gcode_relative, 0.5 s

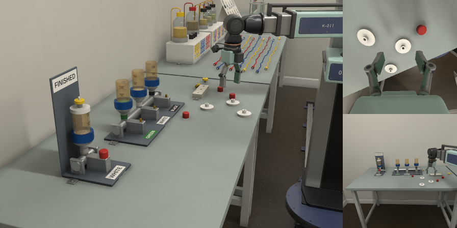R 254 -482 90, 0 -1 -100, -85 52 -1, 71. Base. Camera 1717 -230 560, -88 -30 -38, -32 95 0

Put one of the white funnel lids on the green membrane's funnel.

G91 G1 X-2.5 Y4.0 Z-23.7 A0.0 B0.0 C0.8 S70.7
